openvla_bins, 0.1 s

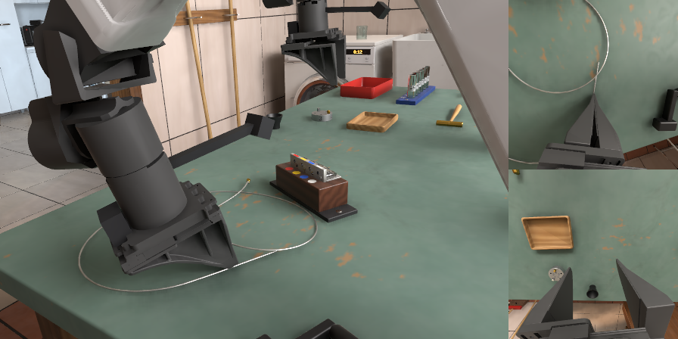R 168 -187 823, 12 93 34, -38 36 -85, 75. L -26 94 440, 30 84 45, 44 30 -85, 0. Camera 259, -5 -93 -36

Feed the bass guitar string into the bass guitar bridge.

128 128 128 128 128 128 255 120 126 124 128 128 129 0
